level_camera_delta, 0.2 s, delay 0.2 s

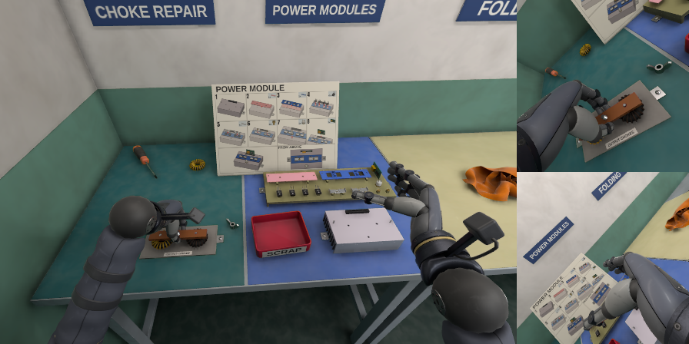R 233 325 348, -59 11 80, 80 -7 60, 96, tips 15 -12 123, 21 106 124, 4 106 125, -13 107 122, -28 104 102. L -206 530 373, 0 100 0, 5 0 -100, 19, tips 15 -28 125, 24 -62 126, 7 -62 126, -10 -40 60, -21 -40 54. Base. Camera 1387, 0 66 76, 100 0 0

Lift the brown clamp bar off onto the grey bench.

R500500500 L500477500500500500485t501481495i498510497m499509496r500499497l500499498 B500500500
